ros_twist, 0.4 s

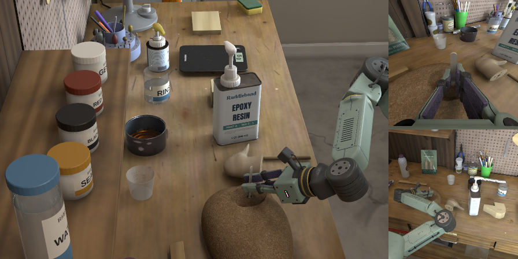R 750 -79 999, 71 -52 -47, -59 -81 1, 8. Base. Camera 952 1031 1980, -5 -80 -59, -100 7 0

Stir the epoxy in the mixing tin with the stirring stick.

twist: {linear: {x: 0.001, y: 0.003, z: 0.056}, angular: {x: 0.00, y: 0.00, z: 0.00}}
gripper: {position: 0.000}
cmd_vel: {linear: {x: 0.000, y: 0.000}, angular: {z: 0.000}}
